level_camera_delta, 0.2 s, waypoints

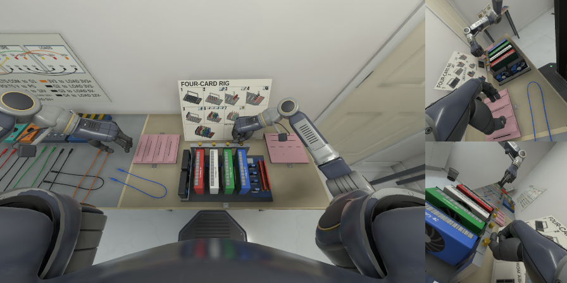R 104 526 346, -26 97 0, -97 -26 -1, 0, tips 36 65 102, 20 42 63, 5 40 64, -10 37 59, -22 37 55. L -333 438 248, 0 100 0, -98 0 -18, 39, tips 15 -20 124, 23 -73 125, 7 -74 125, -10 -40 66, -21 -39 59. Base. Head 0 57. Camera 646, 0 84 54, 100 0 0

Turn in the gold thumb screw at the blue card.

R500500488500500500500t499500500i500500500m500500500r500500500l500500501 L499501500500500500499t500500500m500500500r500500500l501499500 B500500500 E500500
